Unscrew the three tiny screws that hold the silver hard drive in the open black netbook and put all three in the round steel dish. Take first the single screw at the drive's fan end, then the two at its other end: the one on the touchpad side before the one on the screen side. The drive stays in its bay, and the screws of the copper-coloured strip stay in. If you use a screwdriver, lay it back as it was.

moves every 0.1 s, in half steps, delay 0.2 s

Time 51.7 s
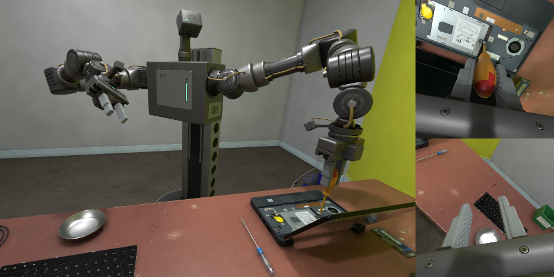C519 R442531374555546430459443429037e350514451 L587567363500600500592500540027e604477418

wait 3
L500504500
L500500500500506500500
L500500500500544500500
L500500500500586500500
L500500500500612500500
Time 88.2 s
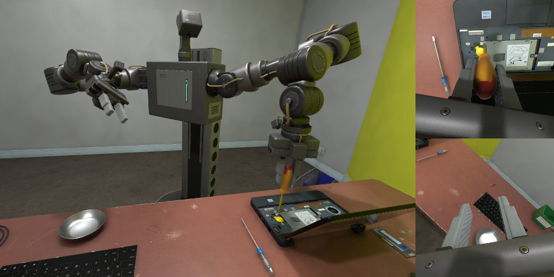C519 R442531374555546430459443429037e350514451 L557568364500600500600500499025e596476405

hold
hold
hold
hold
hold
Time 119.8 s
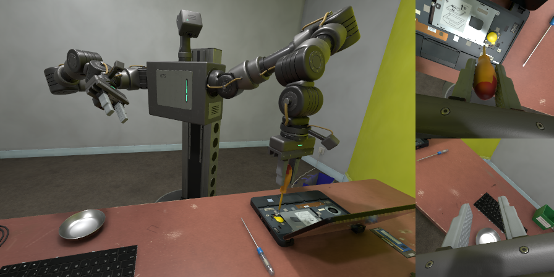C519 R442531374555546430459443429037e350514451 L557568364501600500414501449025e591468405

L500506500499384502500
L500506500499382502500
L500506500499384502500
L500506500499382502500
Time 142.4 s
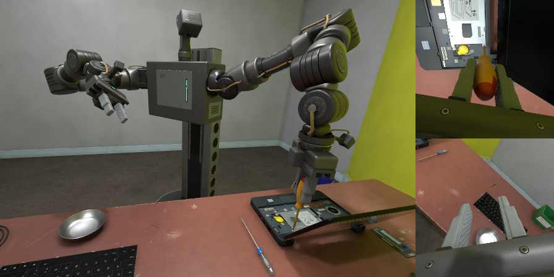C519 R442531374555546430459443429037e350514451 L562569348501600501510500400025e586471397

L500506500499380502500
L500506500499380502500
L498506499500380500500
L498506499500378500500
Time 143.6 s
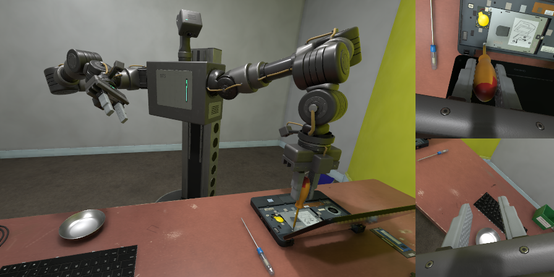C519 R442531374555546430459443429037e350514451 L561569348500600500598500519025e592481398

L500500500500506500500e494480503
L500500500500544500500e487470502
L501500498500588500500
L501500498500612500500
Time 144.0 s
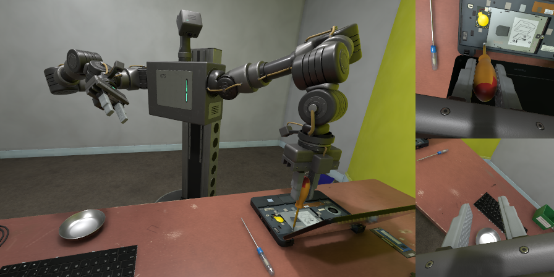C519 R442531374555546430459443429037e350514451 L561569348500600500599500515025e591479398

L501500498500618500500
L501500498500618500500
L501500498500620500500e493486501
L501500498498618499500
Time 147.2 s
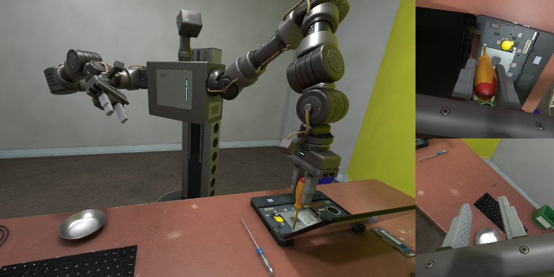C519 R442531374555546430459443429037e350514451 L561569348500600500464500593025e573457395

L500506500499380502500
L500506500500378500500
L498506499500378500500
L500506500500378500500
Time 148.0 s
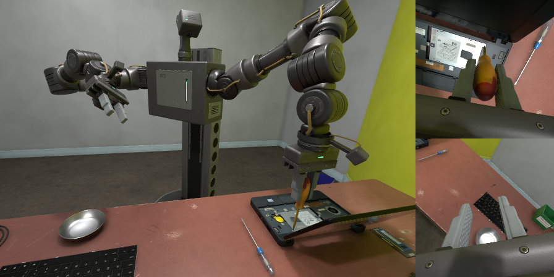C519 R442531374555546430459443429037e350514451 L561569348501600500409501458025e582466397

L500506500499378502500
L500506500499378502500
L500506500499380502500
L500506500499380502500e514520503
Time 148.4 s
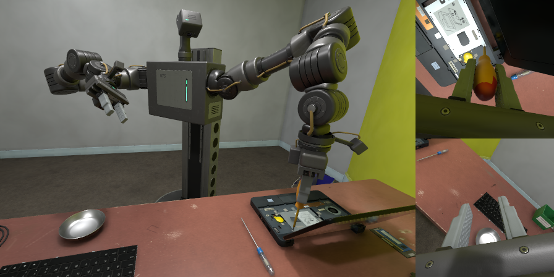C519 R442531374555546430459443429037e350514451 L562569348501600501469501405025e586471397

L500506500499380502500
L500506500499378502500
L500506500497380501500
L500506500500380500500
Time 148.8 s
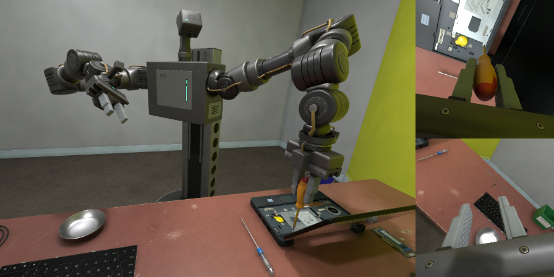C519 R442531374555546430459443429037e350514451 L562569348500600501549500413025e588474398

L500506500500380500500
L500506500500380500500
L500506500499388502500e504510500
L500506500499426502500
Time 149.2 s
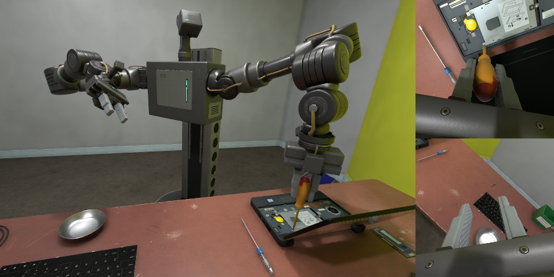C519 R442531374555546430459443429037e350514451 L562569348500600500597500476025e591478398

L500506500500468500500
L500506500500492500500
hold
L500506500
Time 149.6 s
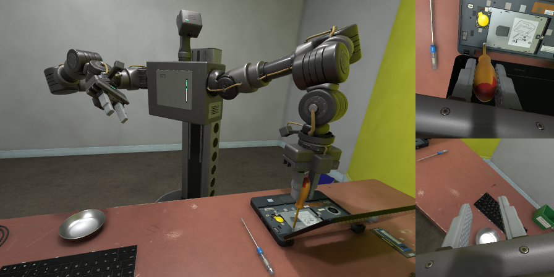C519 R442531374555546430459443429037e350514451 L561569348500600500598500519025e591479398

hold
L500504500
L500502500
L500500500500524500500
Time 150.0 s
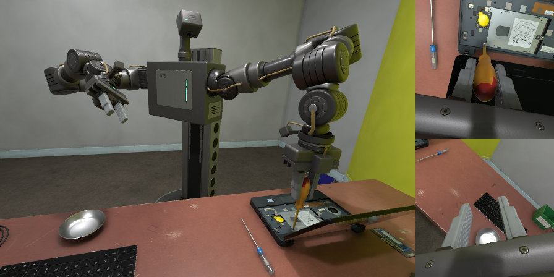C519 R442531374555546430459443429037e350514451 L561569348500600500598500520025e591479398

L500500500500568500500
L501500498500604500500
L501500498500616500500
L501500498500618500500
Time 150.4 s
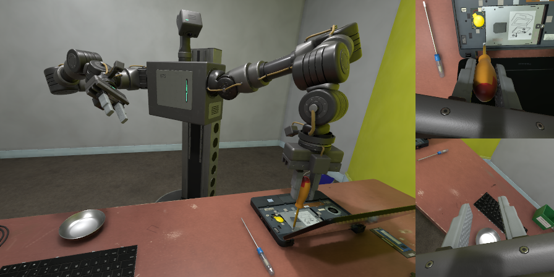C519 R442531374555546430459443429037e350514451 L561569348500600500600500490025e591478398

L500500500498618499500
L500500500498620499500
L501500498498620499500
L501500498500618500500
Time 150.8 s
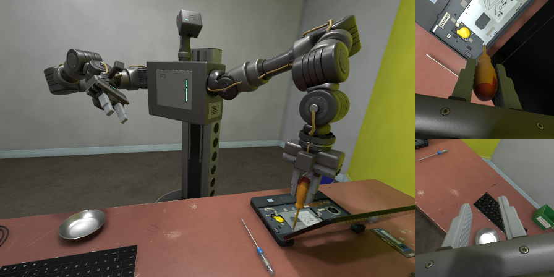C519 R442531374555546430459443429037e350514451 L561569348499600500561500421025e589474398

L499500497498618499500
L499500497498618499500e477470496
L499500497498618499500
L498500499498618499500
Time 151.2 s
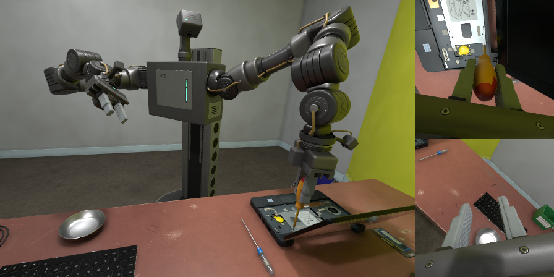C519 R442531374555546430459443429037e350514451 L561569348499600501483501402025e586470397

L498500499498618499500
L498500499497620501500
L500500500497618501500
L500500500497618501500
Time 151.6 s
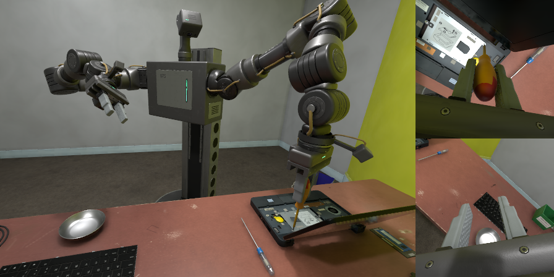C519 R442531374555546430459443429037e350514451 L561569348500600501416501445025e581465396

L498500499497620501500
L498500499498620499500
L500500500498618499500
L500500500500618500500
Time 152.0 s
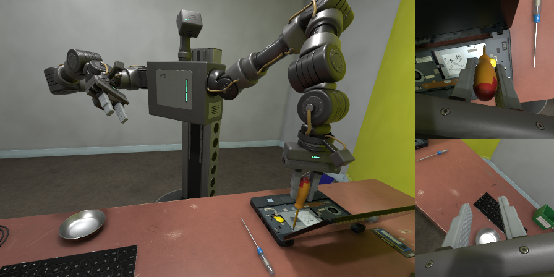C519 R442531374555546430459443429037e350514451 L561569348500600500403500524025e577461396

L500500500500618500500e470478497
L502500501500618500500
L502500501498618499500
L502500501498618499500
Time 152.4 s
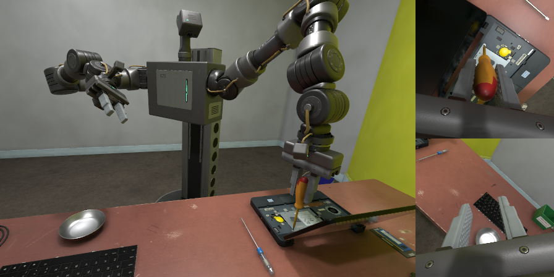C519 R442531374555546430459443429037e350514451 L561569348500600501452500588025e572456395

L502500501500618500500e494494499
L501502498500594500500
L501506498500550500500
L501506498498492499500
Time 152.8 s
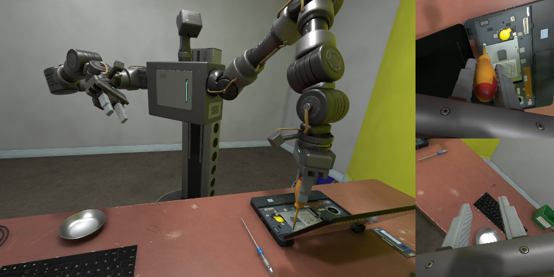C519 R442531374555546430459443429037e350514451 L561569349500600500530500595025e567454395

L500506500498434499500
L501506498498396499500
L501506498499382502500
L501506498499378502500
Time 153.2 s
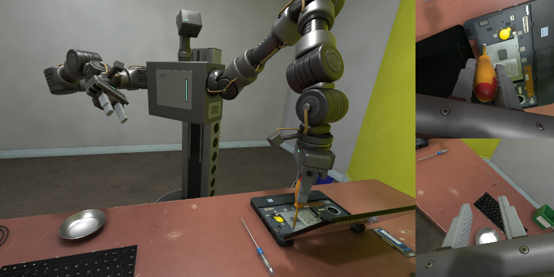C519 R442531374555546430459443429037e350514451 L561569348501600500515500599025e568454395

L499506497498378499500
L499506497500380500500
L501506498500380500500
L500506500500378500500
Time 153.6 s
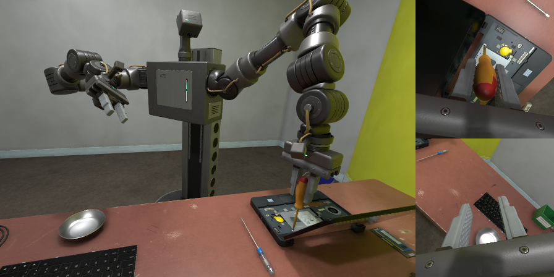C519 R442531374555546430459443429037e350514451 L561569348501600500438500579025e574458396

L500506500500380500500
L500506500499380502500
L500506500499380502500
L500506500499380502500
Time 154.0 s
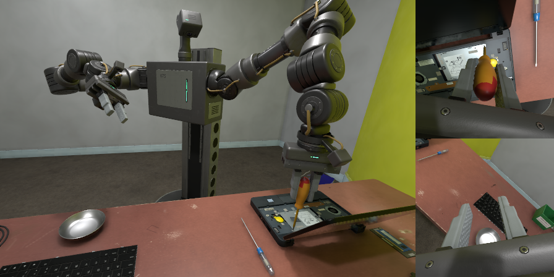C519 R442531374555546430459443429037e350514451 L561569348501600500400501509025e579462396

L500506500501378503500
L500506500501380503500
L500506500501380503500
L500506500499380502500
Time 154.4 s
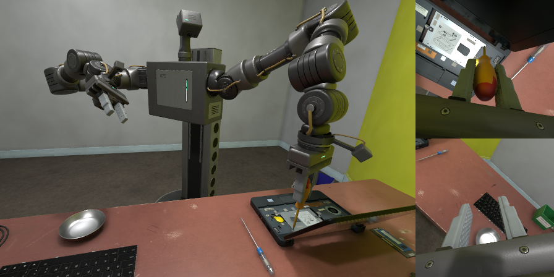C519 R442531374555546430459443429037e350514451 L561569348501600500426501433025e583467397

L500506500499378502500
L500506500499378502500
L500506500499380502500e512518502
L500506500499380502500
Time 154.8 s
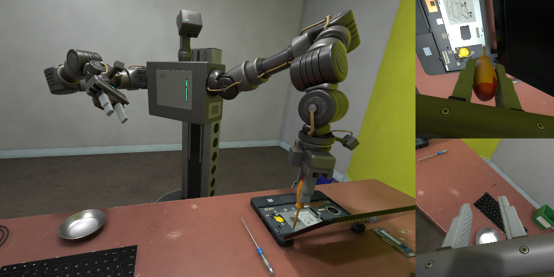C519 R442531374555546430459443429037e350514451 L562569348501600500499500400025e587472397

L500506500499380502500e511518501
L498506499499380502500
L500506500500380500500
L497506501500380500500
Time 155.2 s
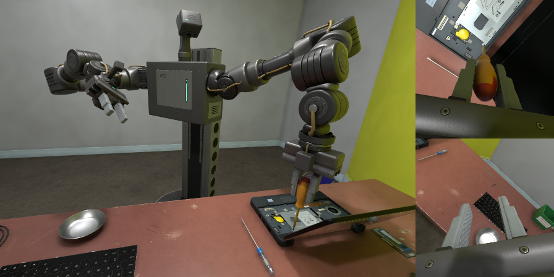C519 R442531374555546430459443429037e350514451 L562569348500600500573500431025e589475398

L499506502499380502500
L499506502499404502500
L500506500499446502500
hold
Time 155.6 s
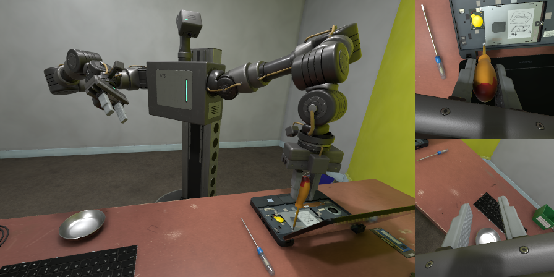C519 R442531374555546430459443429037e350514451 L562569348500600500600500504025e591479398

hold
hold
hold
hold
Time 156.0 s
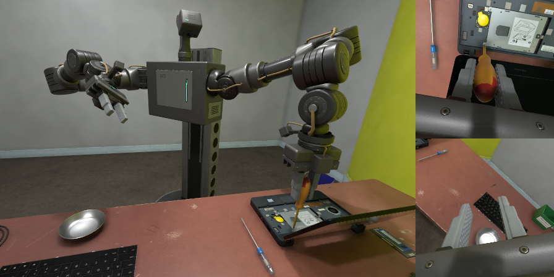C519 R442531374555546430459443429037e350514451 L561569348500600500598500519025e592480398

L500502500
L500500500500508500500
L500500500500546500500
L500500500500586500500
L500500500500610500500
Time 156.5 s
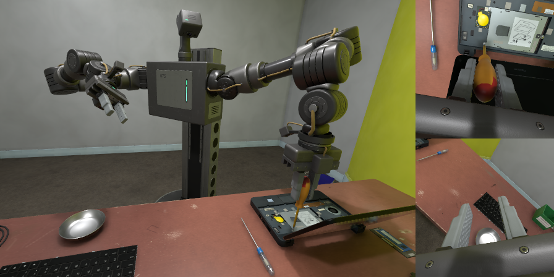C519 R442531374555546430459443429037e350514451 L562569348500600500599500517025e592480398

L501500498500618500500
L501500498500620500500
L501500498500618500500
L501500498498618499500
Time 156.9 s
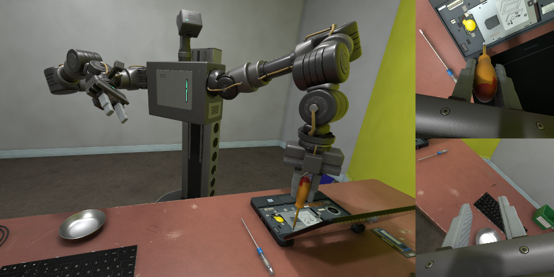C519 R442531374555546430459443429037e350514451 L562569348499600500587500451025e590477398

L501500498499618497500
L499500497499618497500
L499500497498618499500
L498500499498618499500
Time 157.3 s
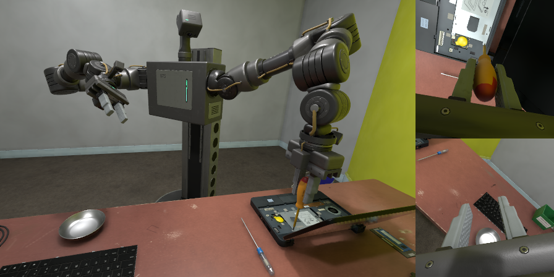C519 R442531374555546430459443429037e350514451 L562569348499600501524501403025e588473398

L500500500497618501500e481472501
L500500500498620499500
L498500499498620499500
L498500499498618499500
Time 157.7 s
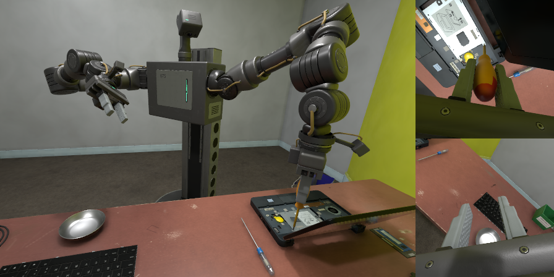C519 R442531374555546430459443429037e350514451 L561569348500600501445501416025e584468397

L501500498497618501500
L500500500497618501500
L500500500497618501500
L498500499500618500500
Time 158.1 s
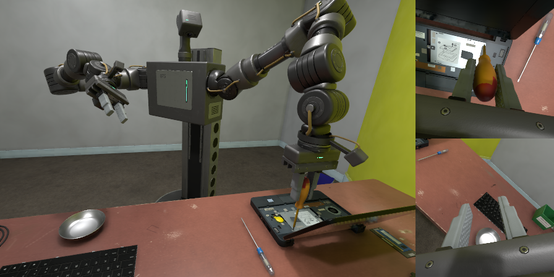C519 R442531374555546430459443429037e350514451 L561569348500600501401500484025e579463397

L500500500500616500500
L500500500498618499500
L499500502498618499500
L502500501498618499500
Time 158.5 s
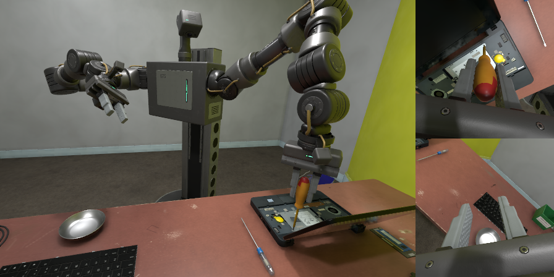C519 R442531374555546430459443429037e350514451 L561569348500600501421499561025e575459396

L502500501500618500500
L502500501500618500500
L503502499498610499500e467482493
L501504498498572499500
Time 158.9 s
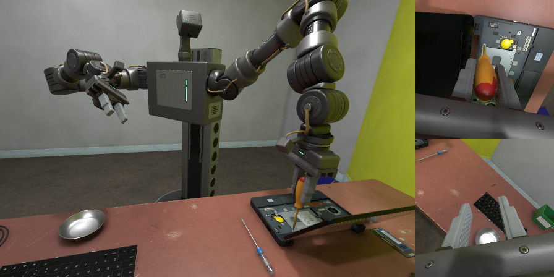C519 R442531374555546430459443429037e350514451 L561569348500600500491500600025e570455395

L501506498498524499500
L500508500500462500500
L501506498500412500500
L500508500500386500500
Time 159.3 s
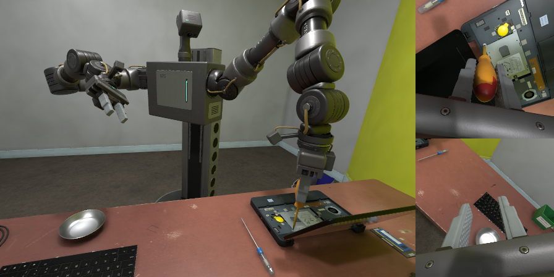C519 R442531374555546430459443429037e350514451 L561569349500600500541500591025e566453394

L498508499500378500500
L498508499499378502500
L501508498499378502500
L501508498499378502500
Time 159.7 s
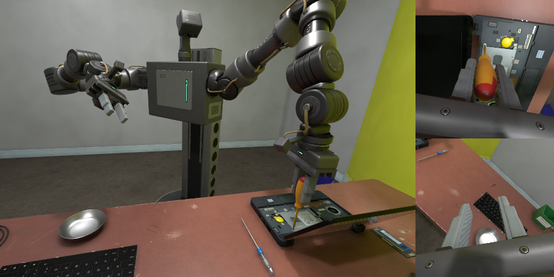C519 R442531374555546430459443429037e350514451 L561569348501600500475500597025e570456395

L501508498500380500500
L501506498500380500500
L501506498499380502500
L500506500499378502500
